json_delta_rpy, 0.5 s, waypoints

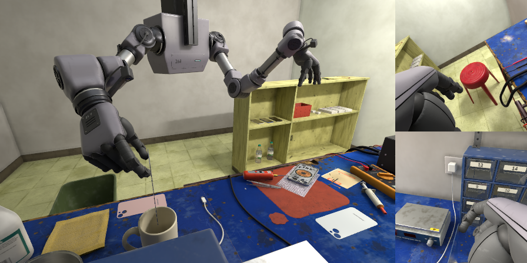R 588 -512 223, 23 46 -86, 87 -50 -3, 37, tips 15 12 113, 24 82 114, 5 45 63, -12 42 55, -28 40 51. L 552 285 302, 7 -1 -100, -20 -98 -1, 96, tips 15 12 123, 26 -105 124, 5 -106 125, -16 -106 122, -40 -102 103. Base. Camera 896 -641 406, -72 60 -34, 65 76 -3

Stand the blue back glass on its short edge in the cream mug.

{"right": {"position": {"x": 1.0, "y": 0.9, "z": -46.9}, "grip": 0.22, "thumb": {"thumb_x": 0.7, "thumb_y": 7.0, "thumb_z": -0.9}, "index": {"index_x": -1.0, "index_y": -8.0, "index_z": -1.9}, "middle": {"middle_x": 0.0, "middle_y": 0.0, "middle_z": -0.1}, "ring": {"ring_x": 0.1, "ring_y": 0.0, "ring_z": -0.1}, "little": {"little_x": 0.2, "little_y": 0.1, "little_z": -0.1}}, "left": {"position": {"x": 0.0, "y": 0.1, "z": 0.1}}, "base": {"forward": -0.1, "left": -0.2, "turn_left": 0.0}}
